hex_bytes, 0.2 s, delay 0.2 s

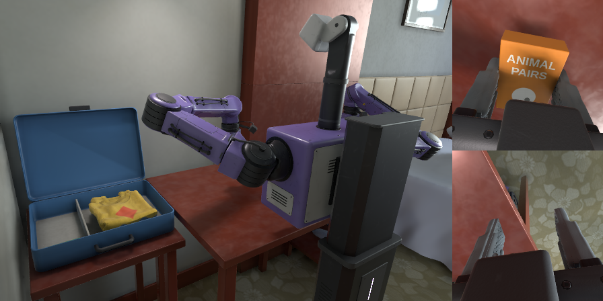R 560 355 1266, 0 100 0, 93 0 37, 60. L 35 400 1062, 7 100 -2, 42 -1 91, 59. Base. Camera 587, 1 32 95, 100 -4 0

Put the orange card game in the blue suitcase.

8008008008008008005C79E66B17CB7F27F77106D6800800800
